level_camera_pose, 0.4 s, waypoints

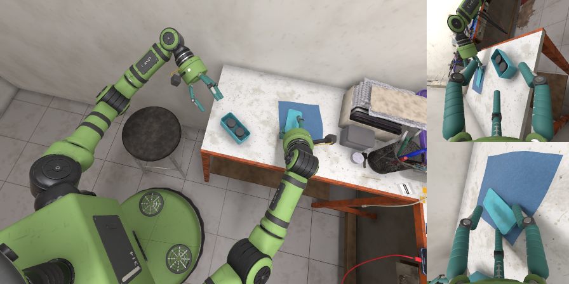R 302 651 285, 27 63 73, 71 38 -59, 60. L 16 583 345, 58 37 -72, -79 46 -40, 80. Camera 679, 2 94 33, 100 -2 0
R576663321527563573571538441060 L504646336558537428421546460080

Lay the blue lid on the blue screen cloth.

R575663321527563573571538441054
